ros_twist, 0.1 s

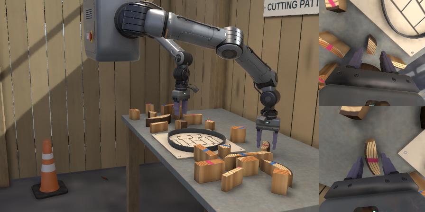R 604 -286 48, 0 0 -100, -73 69 0, 53. L 420 197 97, 0 0 -100, -90 -43 0, 50. Base. Camera -337 -1415 520, 36 91 -21, 93 -36 1

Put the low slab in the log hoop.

right_twist: {linear: {x: 0.000, y: 0.000, z: 0.000}, angular: {x: 0.00, y: 0.00, z: 0.00}}
right_gripper: {position: 0.026}
left_twist: {linear: {x: 0.000, y: 0.000, z: 0.000}, angular: {x: 0.00, y: 0.00, z: 0.00}}
left_gripper: {position: 0.050}
cmd_vel: {linear: {x: 0.000, y: 0.000}, angular: {z: 0.00}}
